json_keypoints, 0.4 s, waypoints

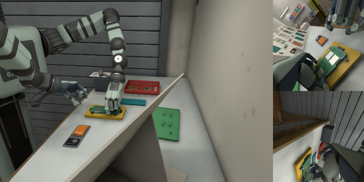R 333 86 55, 74 21 -64, -28 96 -1, 28, tips 13 11 90, 13 67 92, 5 37 62, -8 34 55. L 433 121 17, -3 -1 -100, -28 96 -1, 30, tips 11 -10 91, 13 -69 91, 6 -37 62, -8 -34 55. Base. Camera 773 -390 376, -37 83 -41, 91 41 1
{"right": {"points": [244.8, 60.6, 132.3, 340.2, 62.5, 55.6, 326.7, 108.7, 55.2], "thumb": [13.0, 11.2, 90.4], "index": [13.2, 67.4, 91.9], "middle": [5.0, 36.5, 62.3], "ring": [-8.2, 33.6, 55.3]}, "left": {"points": [436.0, 122.9, 137.3, 425.9, 145.3, 17.2, 439.7, 97.0, 17.6], "thumb": [11.3, -10.0, 90.7], "index": [12.8, -68.8, 91.3], "middle": [5.5, -36.8, 61.9], "ring": [-8.3, -33.8, 54.8]}, "base": [0.0, 0.0, 0.000]}

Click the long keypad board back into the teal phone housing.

{"right": {"points": [244.8, 60.7, 132.3, 340.2, 62.4, 55.7, 326.7, 108.8, 55.2], "thumb": [13.3, 10.7, 90.2], "index": [13.2, 67.5, 91.9], "middle": [5.0, 36.4, 61.8], "ring": [-8.3, 33.6, 55.4]}, "left": {"points": [436.1, 123.9, 140.2, 426.1, 145.9, 20.1, 439.8, 98.2, 20.5], "thumb": [12.6, -10.2, 90.7], "index": [12.7, -68.8, 91.3], "middle": [5.5, -36.6, 61.5], "ring": [-8.3, -33.8, 55.0]}, "base": [-0.2, -0.1, 0.000]}
